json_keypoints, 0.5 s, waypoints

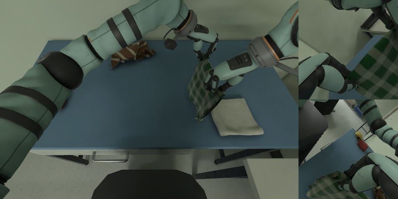R 375 -176 995, 0 0 -100, 0 100 0, 0, tips 13 29 106, 18 41 105, 2 42 106. L 507 -176 994, 0 -25 -97, 0 97 -25, 0, tips 13 -31 105, 18 -42 105, 5 -42 106. Base. Head 0 48. Camera 167 -2 1298, 52 0 -86, 0 -100 0
{"right": {"points": [375.1, -175.5, 1114.9, 374.6, -186.2, 995.0, 374.6, -165.8, 994.9], "thumb": [12.5, 28.6, 105.8], "index": [18.5, 41.2, 105.2], "middle": [1.9, 42.0, 106.3]}, "left": {"points": [506.7, -145.9, 1109.8, 506.8, -166.8, 991.2, 506.7, -186.1, 996.3], "thumb": [13.1, -30.9, 105.4], "index": [17.7, -42.0, 105.4], "middle": [4.5, -41.8, 106.2]}, "base": [0.0, 0.0, 0.000], "head": [0.000, 0.839]}

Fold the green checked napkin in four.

{"right": {"points": [353.1, -210.7, 1100.2, 351.9, -226.1, 980.7, 351.9, -206.1, 979.8], "thumb": [16.7, 62.5, 89.8], "index": [15.0, 23.3, 96.1], "middle": [4.1, 30.3, 100.3]}, "left": {"points": [482.6, -185.6, 1095.7, 482.9, -206.8, 977.2, 482.8, -226.1, 982.3], "thumb": [16.0, -61.1, 90.7], "index": [15.6, -23.3, 95.8], "middle": [4.1, -30.9, 100.1]}}
